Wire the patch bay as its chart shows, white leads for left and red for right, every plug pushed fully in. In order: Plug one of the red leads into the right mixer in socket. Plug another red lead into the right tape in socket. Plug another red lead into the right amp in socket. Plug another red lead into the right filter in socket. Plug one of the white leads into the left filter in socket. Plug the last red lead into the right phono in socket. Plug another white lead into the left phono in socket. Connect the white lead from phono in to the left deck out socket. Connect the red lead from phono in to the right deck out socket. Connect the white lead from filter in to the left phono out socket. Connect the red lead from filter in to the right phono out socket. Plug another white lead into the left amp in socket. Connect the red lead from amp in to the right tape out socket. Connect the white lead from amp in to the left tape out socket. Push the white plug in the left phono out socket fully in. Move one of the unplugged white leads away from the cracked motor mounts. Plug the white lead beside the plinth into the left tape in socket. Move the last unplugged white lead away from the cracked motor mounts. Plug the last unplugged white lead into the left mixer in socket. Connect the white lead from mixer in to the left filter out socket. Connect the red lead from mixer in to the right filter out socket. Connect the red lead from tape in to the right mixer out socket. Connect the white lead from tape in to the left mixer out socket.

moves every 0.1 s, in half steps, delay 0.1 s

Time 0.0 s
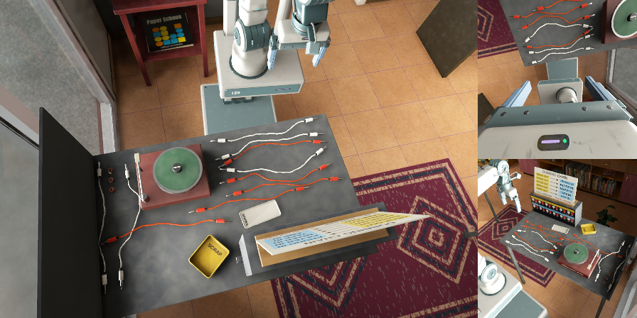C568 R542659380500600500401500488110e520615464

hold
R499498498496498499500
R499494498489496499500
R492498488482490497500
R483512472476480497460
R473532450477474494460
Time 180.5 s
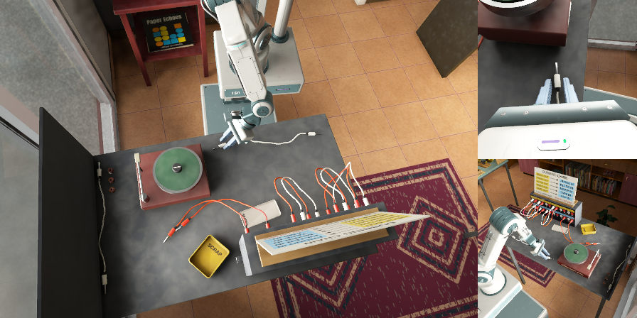C568 R497753366448582476458500591023e496630414

hold
hold
R500504500
R500508500
hold
hold
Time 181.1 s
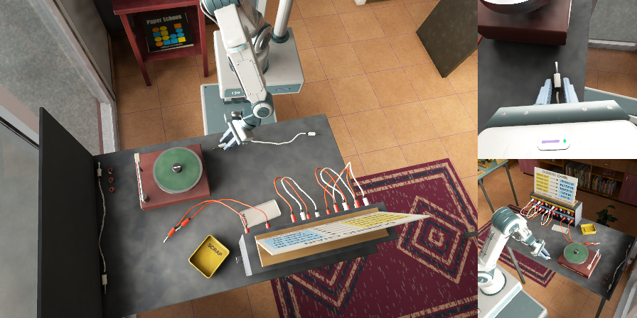C568 R497754366447582476458500591023e495631412

R496504499
R491500498
R491502498
hold
R499504498500500500477
hold
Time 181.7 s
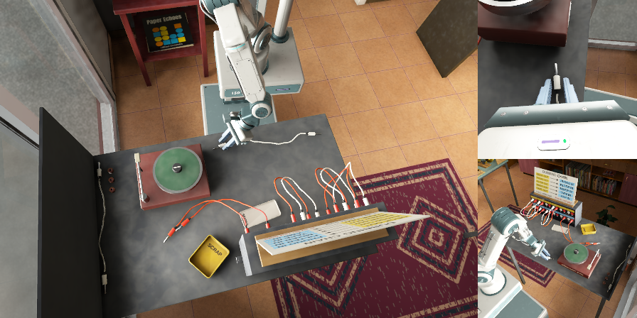C568 R496754366448582476459500591021e495631413

hold
hold
hold
hold
R500484492498494501500e499490517
R499464484498486499500
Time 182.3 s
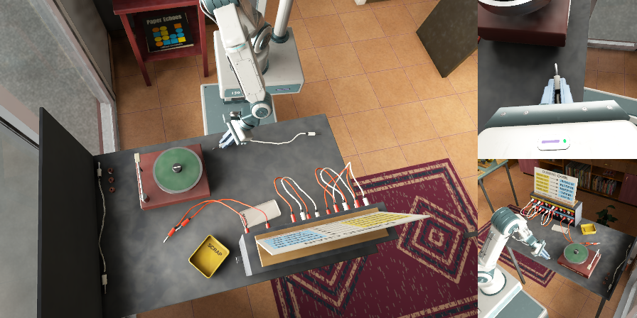C568 R496754366448582477459499591010e495631413

R500458465498476499500
R502464443495468497500
R506472429494464495500
R510474428492464494500
R515480431490464493500e482502509
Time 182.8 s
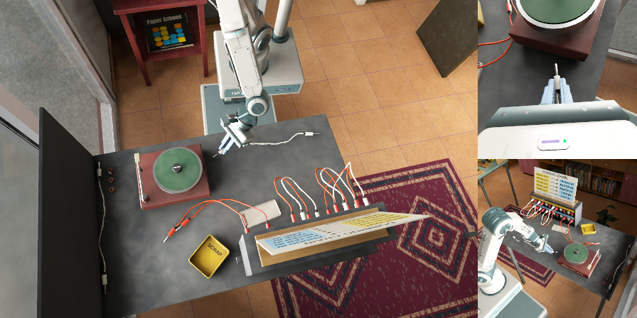C568 R497746354456582463439503579010e496627422

R521484436491462490500e477504507
R524484441493462490500e480506504
R532484445493464492500e481506499
R537486448493464492500
R538488451493464490500
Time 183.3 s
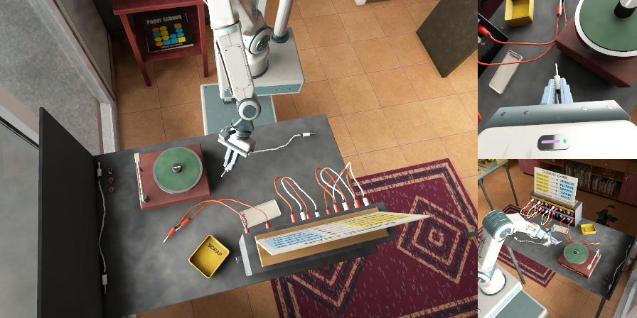C568 R502741337478581446417514554010e492628423

R541490455495464489500
R545488455495464489500
R548490457497462488500e495512483
R550490458499464488500e495514476
R550492456499466488500e457536473
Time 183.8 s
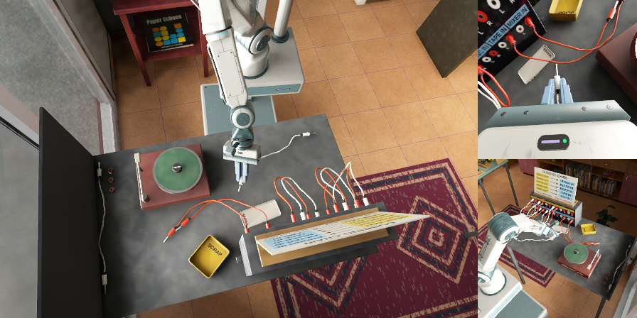C568 R514738325506580440406524523010e488630420

R550492456497468488500e406568469
R552492451498468486500e382600460
R560490443499466484500e391624447
R565496437500468485500e423628435
R556502436499472490500e457618431
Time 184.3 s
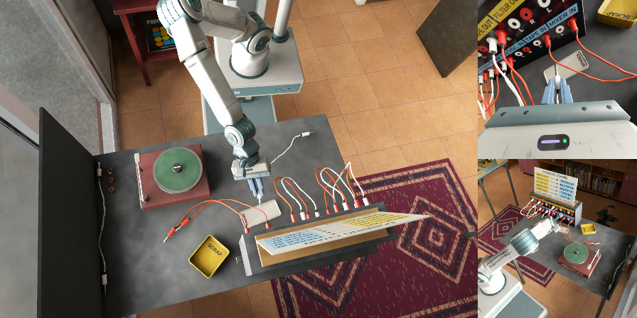C568 R528736312533577445407536494010e467651409

R542508444500480494500e486590439
R526514453499488498500e503558453
R512508471e507530473
R503504489500498500500e504510491
hold
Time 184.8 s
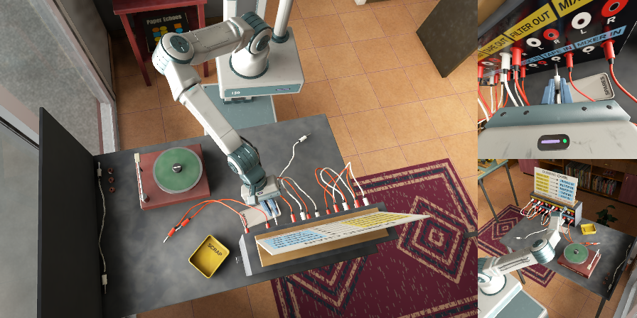C568 R538739298545575452411541479010e462672395

hold
hold
R504504491
R509508481
R510508476500498500500
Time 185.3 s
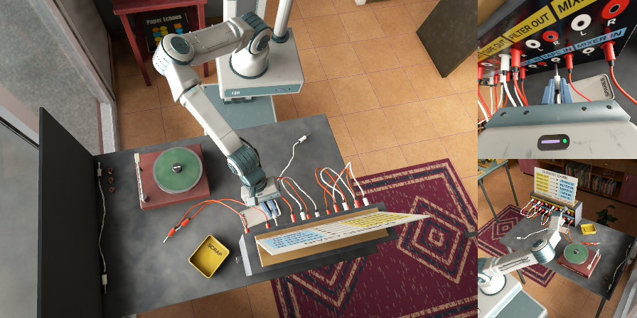C568 R538739298546575452411541479010e462672395

R506502479
R502500485
hold
hold
R504500491
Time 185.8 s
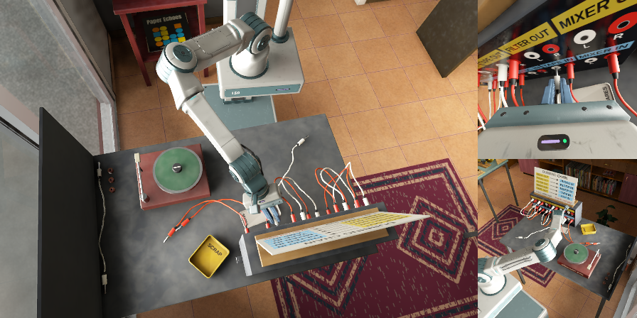C568 R540740293546575452411541478010e464676392

R505500482
R507500475
R507500473
R508500471
R507500469
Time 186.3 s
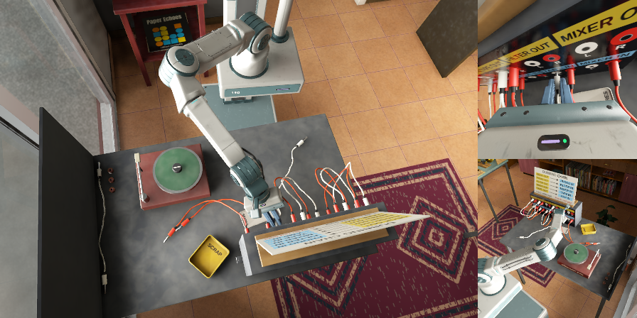C568 R540740290546575453411541479010e466678389

R506500477
hold
hold
R501500489
R499500498493502498510
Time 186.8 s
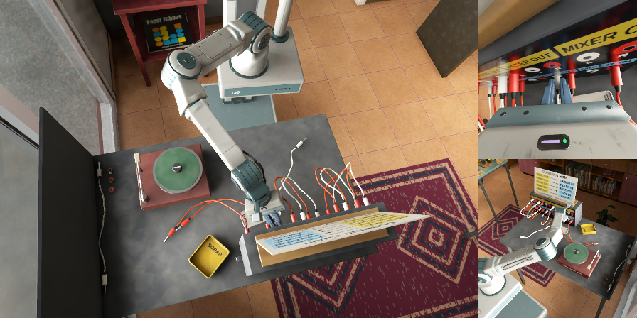C568 R541740289546576454411541479010e467679388

R500500500496502499509
R501500502
hold
R497496503
R490486509
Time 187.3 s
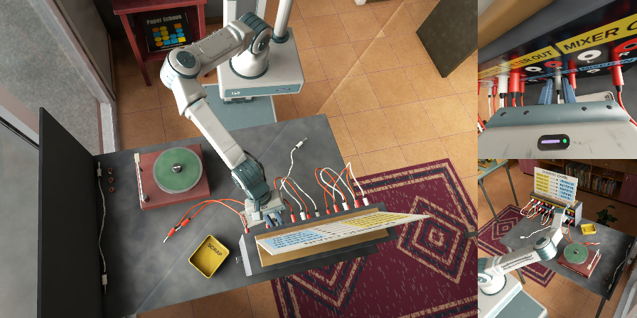C568 R541740289546575452411541478019e467678388

R482470518
R472458527498500501500
R464452533
R455444540497502505500
R448440544494506508500
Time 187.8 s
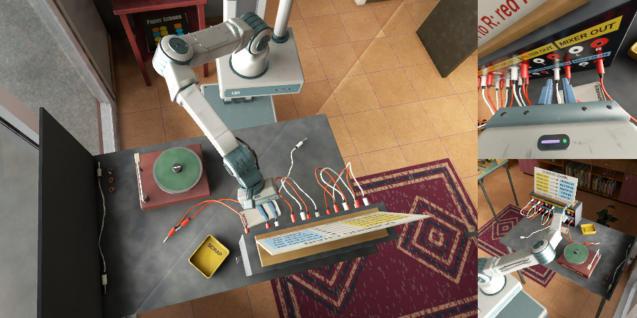C568 R534730295545575451411540478019e462673395

R445438547492506509500e480436573
R445442545494506508500
R456452534496504507500
R469468524497502505500
R484484511499502502500
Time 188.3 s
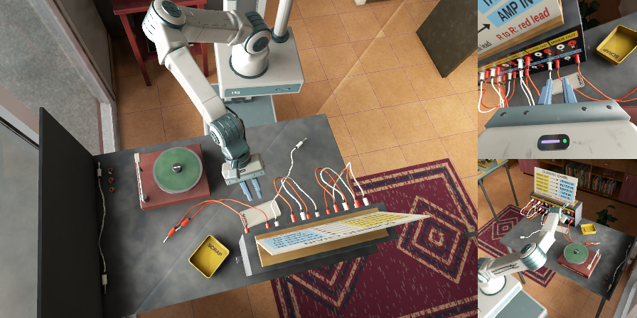C568 R521715306537575445407532481019e456659413

hold
hold
hold
hold
R496500499498500501500
R486502494496504501500
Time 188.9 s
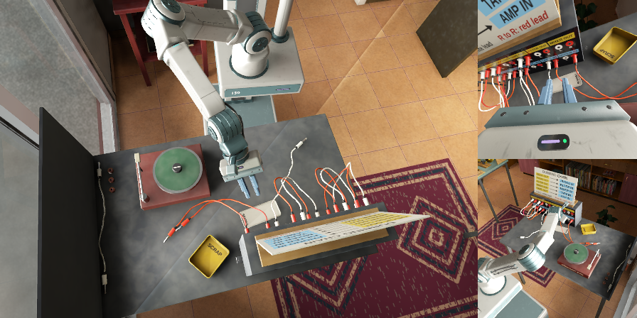C568 R520714307536575444407531482019e456658415

R469502488496508501500
R455500480492514500500e491506511
R437500477490518501500e486508517
R422502475485520500500e483506522
R409500473484522501500e482504524
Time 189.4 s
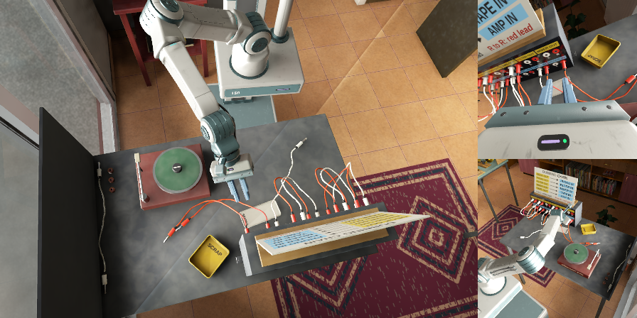C568 R510714303530572437405530488019e454658418

R397500474482524501500e479506529
R385498477479524500500e479506533
R377496486477524500500e476508540
R371496494477522500500e478508544
R372498504477520499500e478508546
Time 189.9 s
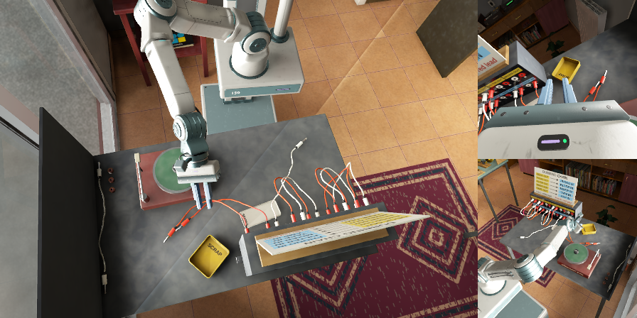C568 R481714297514559421404528504019e448660426

R373498514477516499500e477508550
R383496526477512500500e478508552
R394490531480506502500e480508552
R413482532482500503500e483510549
R432472530483494505500
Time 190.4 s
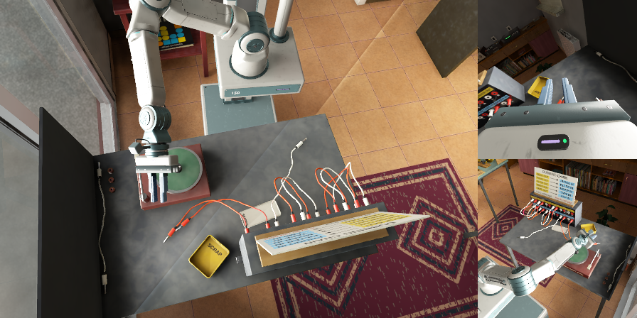C568 R450713302504542409405530510019e443662439

R448466530483490507500e490506543
R460464533488488510500e489506541
R465474537495486510500e493504540
R466486541499486511500e496502537
R465496546505488511500e496502537
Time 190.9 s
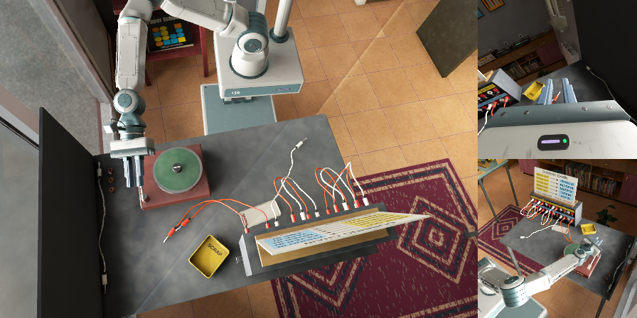C568 R436705311510532406403524498019e440663451

R460504549510490512500e498500536
R458514554514492513500e499500534
R456522557518494511500e499502534
R452524558520498513500e501500531
R447528559522500512500e500500529
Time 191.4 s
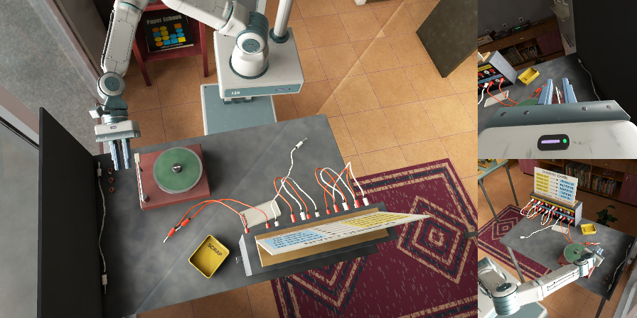C568 R425707325515542410402515491019e440663460

R447528559522504512500e502500527
R446528558522506510500e503500524
R449524554522508510500e504498522
R453522551519508509500e503498518
R455520546517508508500e503498516
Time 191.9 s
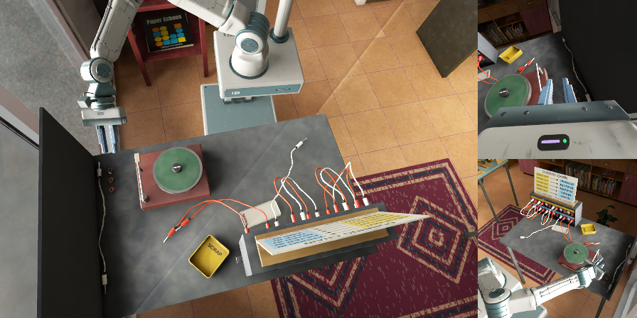C568 R411715341506560420400506497019e440664467

R460516541514508506500e502500514
R468512532512508507500e501500512
R476508526510506505500e502498508
R486504515507504502500e501498504
R494502508e501498502
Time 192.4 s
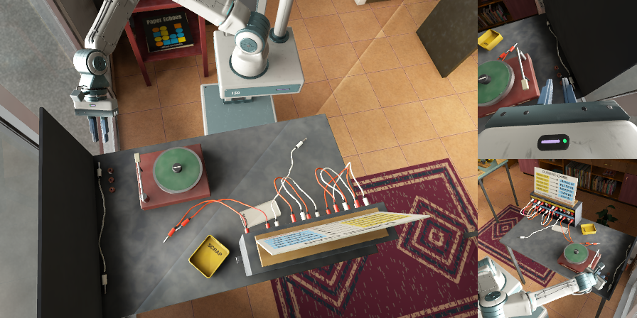C568 R401719351497570428400500504019e441664471

hold
R500500500
hold
hold
R498514499500500500496
R493532496
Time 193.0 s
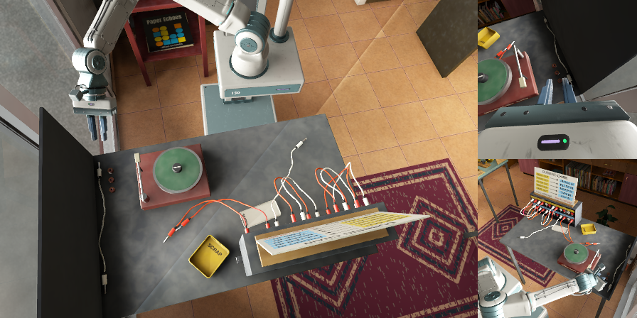C568 R400720352497571429400500505015e440664471

R488550495
R488560493
R486564494
R486562494
R488550495
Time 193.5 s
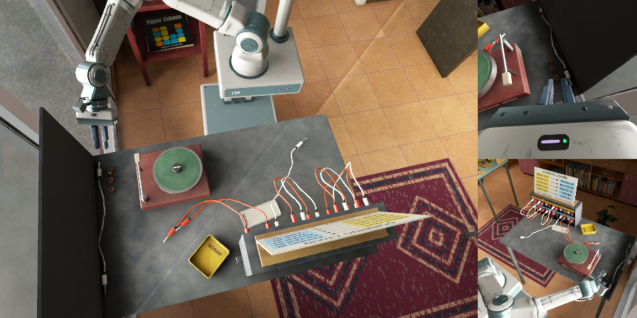C568 R397735350497571429400500505015e436672468

R493536498
R496518499
hold
hold
hold
hold
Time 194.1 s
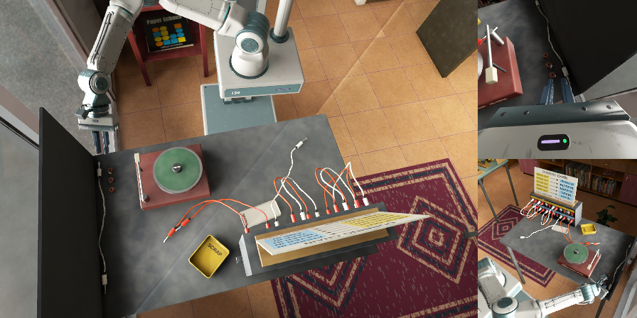C568 R396740350497571429400500505015e435675467

R494508493490498503500
R485516484482496501500
R474526476473496500500
R469532472467494501500
R472536475470494503500
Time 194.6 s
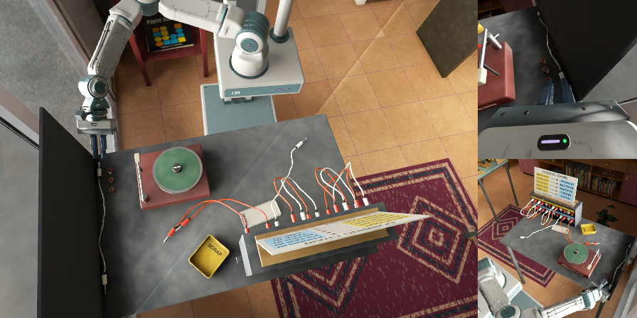C568 R392744346499560420400500502015e431686470

R477534480475496501500
R490530486485498500500
R496528495494500500500
R499524498
R499520498
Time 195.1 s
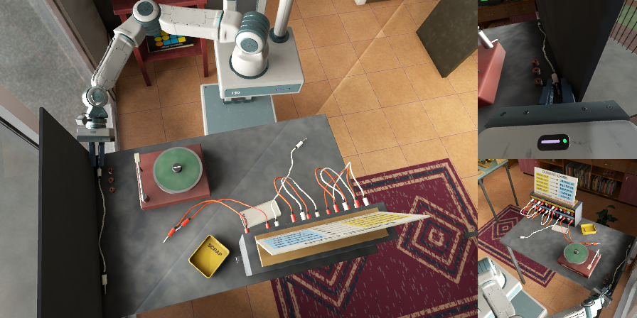C568 R389753342501547412400500499015e428709471

R500512500
R500506500
hold
hold
R500502500500500500485
hold
